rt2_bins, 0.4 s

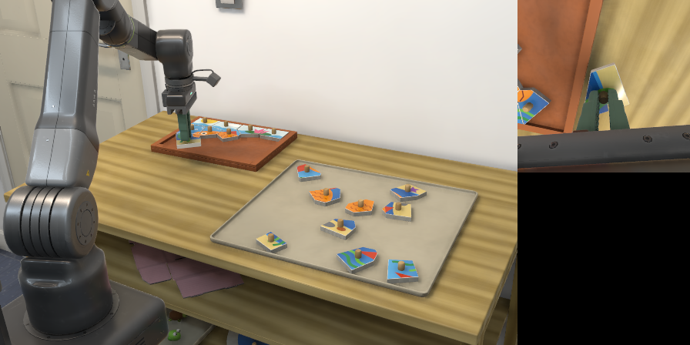R 618 159 87, 0 0 -100, -92 -39 0, 11. Base. Camera -525 -791 683, 76 49 -44, 52 -85 -5

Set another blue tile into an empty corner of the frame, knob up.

0 159 173 128 127 129 69 238 128 128 128
